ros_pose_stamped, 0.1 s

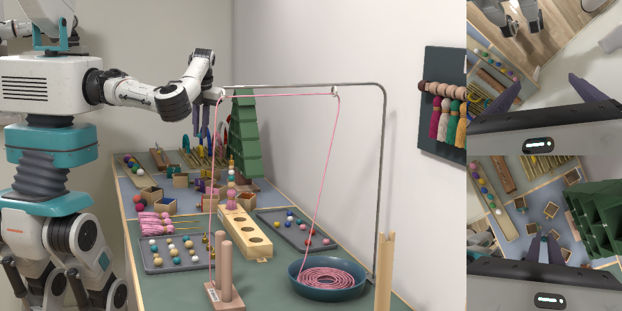R 243 -440 186, 23 15 -96, 6 -99 -14, 17. L 420 180 288, 0 0 -100, 0 100 0, 128. Base. Camera -1427 -1182 548, 91 34 -23, 35 -94 0
right_pose: {position: {x: 0.2426, y: -0.4398, z: 0.1860}, orientation: {x: -0.990, y: -0.022, z: -0.117, w: 0.074}}
right_gripper: {position: 0.0171}
left_pose: {position: {x: 0.4201, y: 0.1804, z: 0.2884}, orientation: {x: 0.001, y: -1.000, z: 0.000, w: 0.000}}
left_gripper: {position: 0.1280}
base: {forward: 0.0000, left: 0.0000, turn_left: 0.000}

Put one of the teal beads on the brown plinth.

right_pose: {position: {x: 0.2707, y: -0.3973, z: 0.2013}, orientation: {x: -0.988, y: -0.073, z: -0.113, w: 0.072}}
right_gripper: {position: 0.0112}
left_pose: {position: {x: 0.4201, y: 0.1801, z: 0.2889}, orientation: {x: 0.000, y: -1.000, z: 0.000, w: 0.000}}
base: {forward: -0.0001, left: 0.0000, turn_left: 0.000}
